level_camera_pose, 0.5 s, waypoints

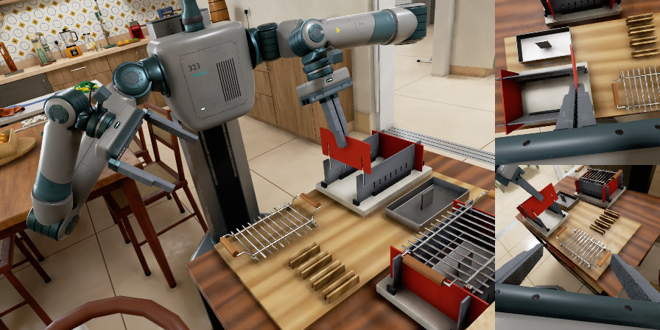R -217 321 659, 77 63 -6, -34 34 -88, 128. L 161 389 745, 19 93 -31, -86 0 -52, 3. Camera 1332, -10 48 87, 98 20 0
R446580415577563494466534412128 L540597436519593469414500448003

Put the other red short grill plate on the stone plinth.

L540608436519593469414500448000
